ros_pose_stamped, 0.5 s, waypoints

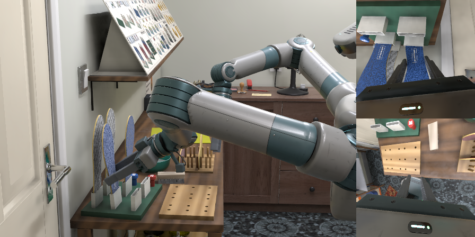R 524 -213 948, -1 38 -92, 6 -92 -38, 34. L 753 94 929, 83 2 -55, -16 97 -20, 62. Base. Camera 54 1469 1446, 33 -92 -22, -94 -34 -1
right_pose: {position: {x: 0.5238, y: -0.2127, z: 0.9480}, orientation: {x: -0.980, y: -0.031, z: -0.003, w: 0.195}}
right_gripper: {position: 0.0336}
left_pose: {position: {x: 0.7527, y: 0.0940, z: 0.9287}, orientation: {x: -0.118, y: 0.873, z: -0.052, w: 0.471}}
left_gripper: {position: 0.0619}
base: {forward: 0.0000, left: 0.0000, turn_left: 0.000}

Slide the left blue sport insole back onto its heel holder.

left_pose: {position: {x: 0.7423, y: 0.0863, z: 0.9299}, orientation: {x: -0.085, y: 0.850, z: -0.005, w: 0.520}}
left_gripper: {position: 0.0519}
